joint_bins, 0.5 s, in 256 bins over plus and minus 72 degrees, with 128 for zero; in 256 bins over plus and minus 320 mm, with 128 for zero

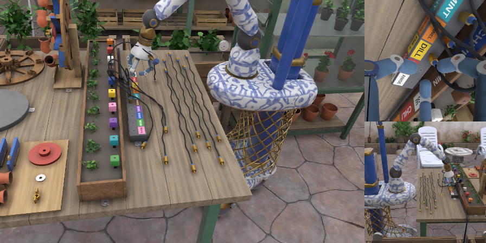R joints -9 27 -5 105 3 33 0, 572 40 88, 26 1 -97, 97 4 26, 30, tips 0 -21 132, 22 14 133, -19 11 133. Torso joints 494. Base. Camera 677 1229 805, -21 -75 -63, -97 20 9

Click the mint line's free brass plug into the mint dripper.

126 115 128 140 103 145 100 48 128 128 128 126 127 128 128 128 128 128 128 128 128
